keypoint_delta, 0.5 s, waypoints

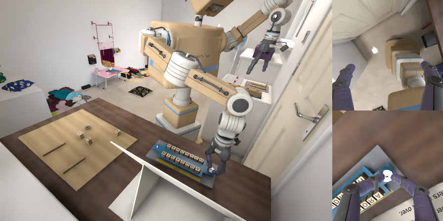R 235 504 390, 0 100 0, 35 0 -94, 11, tips 0 -13 144, 0 14 145. L 491 203 776, 0 100 0, -84 0 -54, 126, tips 0 75 146, 0 -74 147. Base. Camera 1292, 5 54 84, 100 -10 0

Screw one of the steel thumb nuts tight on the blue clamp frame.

R500500500478499521519499483t500485503i500513502 L500500500501500500501500500
